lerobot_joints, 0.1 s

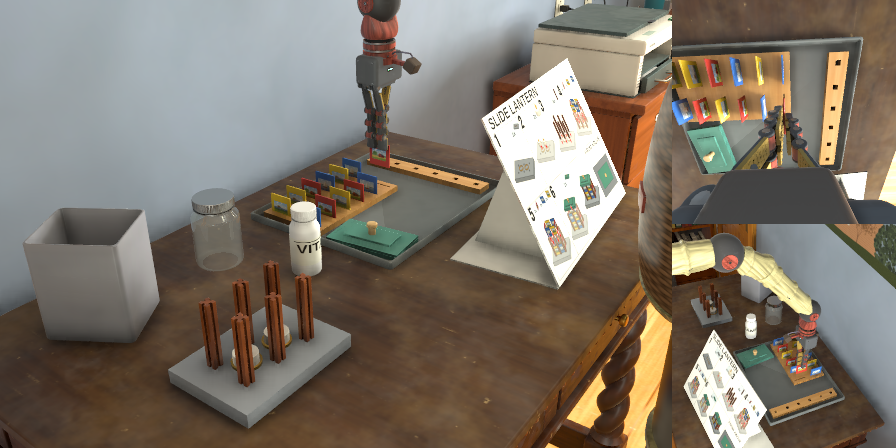R joints 26 53 28 58 0 41 -4, 675 -312 116, 0 0 -100, -38 -92 0, 2. Torso joints 399. Base. Camera 350 1041 629, 27 -85 -45, -96 -28 -3
{"j1.pos": 25.9, "j2.pos": 52.6, "j3.pos": 27.8, "j4.pos": 58.4, "j5.pos": 0.1, "j6.pos": 40.7, "j7.pos": -3.7, "grip.pos": 1, "t1.pos": 399.2, "forward.pos": 0.0, "left.pos": 0.0, "turn_left.pos": 0.0}

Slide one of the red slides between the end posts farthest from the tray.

{"j1.pos": 25.3, "j2.pos": 47.6, "j3.pos": 27.2, "j4.pos": 61.2, "j5.pos": 0.1, "j6.pos": 44.1, "j7.pos": -3.0, "grip.pos": 0, "t1.pos": 399.2, "forward.pos": -0.1, "left.pos": 0.1, "turn_left.pos": 0.0}
